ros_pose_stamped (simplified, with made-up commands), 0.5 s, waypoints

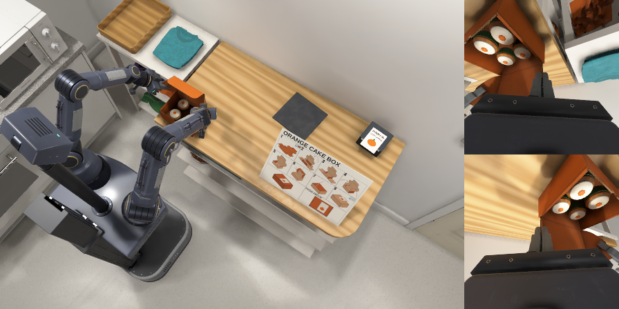R 585 -114 143, 50 33 -80, -58 82 -2, 1. L 583 118 143, 51 -32 -80, 55 83 2, 1. Base. Camera -35 -704 1671, 31 22 -93, 57 -82 0
right_pose: {position: {x: 0.5855, y: -0.1135, z: 0.1434}, orientation: {x: -0.291, y: 0.902, z: 0.086, w: 0.306}}
right_gripper: {position: 0.0014}
left_pose: {position: {x: 0.5833, y: 0.1181, z: 0.1427}, orientation: {x: 0.278, y: 0.907, z: -0.082, w: 0.306}}
left_gripper: {position: 0.0013}
base: {forward: 0.0000, left: 0.0000, turn_left: 0.000}

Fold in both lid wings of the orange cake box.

right_pose: {position: {x: 0.5670, y: -0.0898, z: 0.1341}, orientation: {x: -0.053, y: 0.919, z: 0.011, w: 0.390}}
right_gripper: {position: 0.0000}
left_pose: {position: {x: 0.5654, y: 0.0954, z: 0.1337}, orientation: {x: 0.040, y: 0.922, z: -0.008, w: 0.386}}
left_gripper: {position: 0.0001}
base: {forward: 0.0000, left: 0.0001, turn_left: 0.000}
